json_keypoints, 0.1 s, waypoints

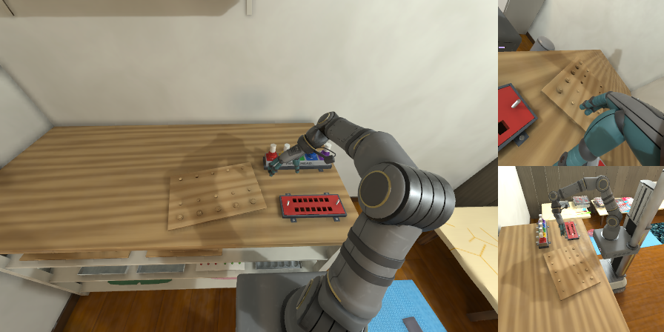R 464 18 95, 6 5 -100, -10 99 4, 81, tips 12 -10 103, 21 88 105, 5 89 106. Base. Camera 20 156 583, 70 -2 -72, -3 -100 0
{"arm": {"points": [456.6, 12.0, 215.1, 468.4, -32.1, 93.2, 458.8, 68.0, 97.7], "thumb": [12.4, -9.8, 103.5], "index": [20.5, 88.0, 104.5], "middle": [5.5, 88.8, 105.7]}, "base": [0.0, 0.0, 0.000]}

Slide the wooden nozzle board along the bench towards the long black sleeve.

{"arm": {"points": [439.4, 30.5, 207.8, 461.8, -9.8, 86.1, 429.9, 85.6, 90.3], "thumb": [12.9, -9.3, 103.5], "index": [20.5, 88.2, 104.5], "middle": [5.4, 89.0, 105.6]}, "base": [0.1, -0.2, -0.001]}
